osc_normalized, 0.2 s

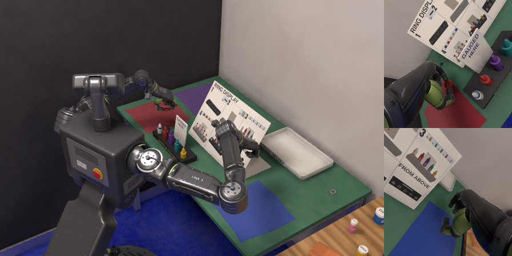R 401 -406 184, 0 -10 -100, 93 -38 4, 17, tips 17 25 106, 17 69 107, 6 43 74, -10 40 66, -21 40 59. L 551 126 135, 11 7 -99, -70 72 -2, 8, tips 18 -30 106, 18 -63 107, 6 -44 64, -10 -41 58, -21 -41 53. Base. Camera -847 -1016 1347, 66 47 -59, 58 -81 1

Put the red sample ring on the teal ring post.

[0.000, 0.000, 0.000, 0.000, 0.000, 0.000, 0.65, 0.000, 0.000, 0.000, 0.000, 0.000, 0.000, 0.000, 0.000, 0.000, 0.000, 0.000, 0.000, 0.000, 0.000, 0.000, -0.208, 0.012, 0.034, -0.006, -0.011, 0.025, 0.90, 0.000, 0.000, 0.000, 0.000, 0.000, 0.000, 0.000, 0.000, 0.000, 0.000, 0.000, 0.000, 0.000, 0.000, 0.000, 0.000, 0.000, 0.000]
